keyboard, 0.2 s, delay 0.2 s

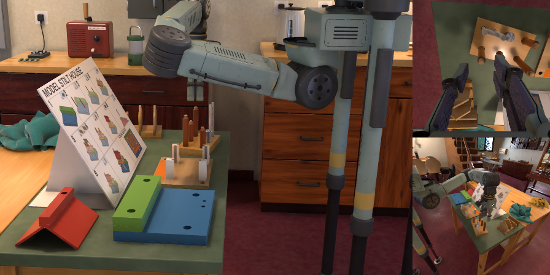R -27 358 1574, 0 100 0, 0 0 -100, 39. Base. Camera 510, 0 30 95, 100 -1 0

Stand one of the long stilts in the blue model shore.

> f21
